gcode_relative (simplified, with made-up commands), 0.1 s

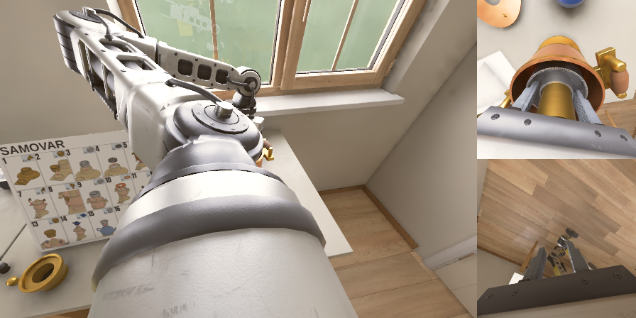R 320 -319 364, 0 0 -100, -73 -68 0, 42. L 131 475 167, -10 -17 -98, 86 -51 1, 67. Base. Head 80 43. Camera 55 81 528, 13 72 -69, 98 -18 0

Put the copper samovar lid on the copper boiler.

T2 G91 G1 X0.0 Y0.0 Z2.0 A0.0 B0.0 C0.0 S71.7
